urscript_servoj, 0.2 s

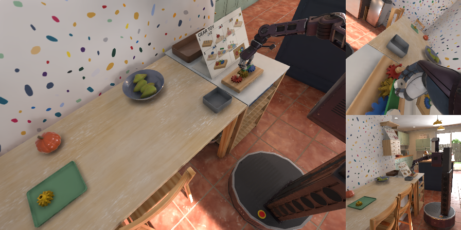R joints 82 39 -104 64 131 -55 -76, 560 -161 100, 1 0 -100, 12 99 0, 21, tips 13 24 104, 21 57 105, 6 57 105, -8 36 47, -18 35 43. Torso joints 635. Base. Camera 54 605 809, 54 -25 -81, -55 -83 -11
servoj([1.4362, 0.6815, -1.8133, 1.1133, 2.2846, -0.9672, -1.3332])
rq_move(190)
set_thumb([0.013, 0.024, 0.104])
set_index([0.021, 0.057, 0.105])
set_middle([0.006, 0.057, 0.105])
set_ring([-0.008, 0.036, 0.047])
set_little([-0.018, 0.035, 0.043])
set_torso([0.635])
set_base([0.000, 0.000, 0.0000])

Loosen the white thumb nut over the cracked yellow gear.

servoj([1.4118, 0.6224, -1.7677, 0.9885, 2.3076, -1.1246, -1.5033])
rq_move(193)
set_thumb([0.013, 0.023, 0.104])
set_index([0.020, 0.057, 0.105])
set_middle([0.005, 0.057, 0.105])
set_ring([-0.009, 0.036, 0.047])
set_little([-0.018, 0.034, 0.043])
set_base([0.000, 0.000, -0.0003])
